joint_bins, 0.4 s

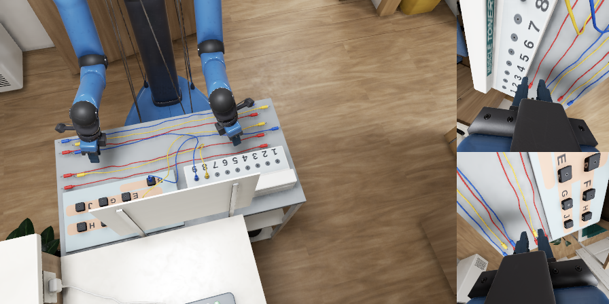R joints 2 11 110 -10 -111 -87, 512 -268 128, 15 -17 -97, 97 -15 18, 21. L joints -6 19 100 -13 -111 -78, 559 212 139, 14 20 -97, -97 -18 -18, 22. Torso joints 720. Base. Camera 1074 27 1248, -39 12 -91, 24 97 3

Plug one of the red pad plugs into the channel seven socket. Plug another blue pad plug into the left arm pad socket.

115 99 148 71 132 100 58 118 117 123 76 131 104 58 128 128 128 128
